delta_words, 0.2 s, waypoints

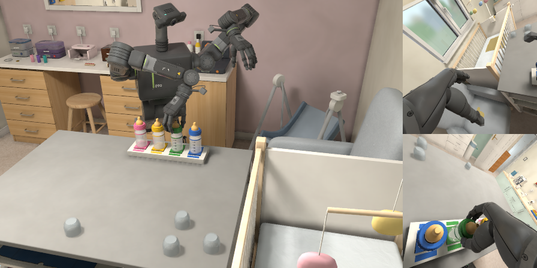R -120 711 1380, 2 100 -1, -75 1 -66, 45, tips 15 16 124, 24 76 125, 6 77 124, -10 43 56, -22 42 51. L 167 501 1568, 8 98 -16, -47 18 86, 96, tips 15 12 123, 21 -106 124, 4 -106 125, -13 -107 122, -28 -104 102. Base. Camera 848, -1 47 88, 100 2 0

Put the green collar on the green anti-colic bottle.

R left 2 down 13 away 1 tipaway 1 cw 29 tipleft 1 close 15t503533491i499485497m500485497r500500500l500500500 L left 1 near 1 tipaway 0 B500500500
